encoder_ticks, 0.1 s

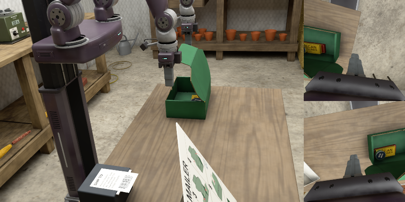R joints 3 38 9 111 0 23 -3, 432 -209 198, 0 0 -100, -1 100 0, 0. L joints 4 47 -8 119 0 22 -3, 437 218 196, 0 0 -100, -1 100 0, 0. Torso joints 827. Base. Camera 665 -1201 640, -26 85 -45, 96 25 -8
2082,2477,2151,3308,2044,2306,2013,0,2097,2587,1955,3403,2044,2296,2008,0,827,0,0,2048

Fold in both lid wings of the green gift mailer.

2077,2574,2114,3165,2045,2390,2023,0,2081,2664,1932,3267,2044,2379,2023,0,827,0,0,2048
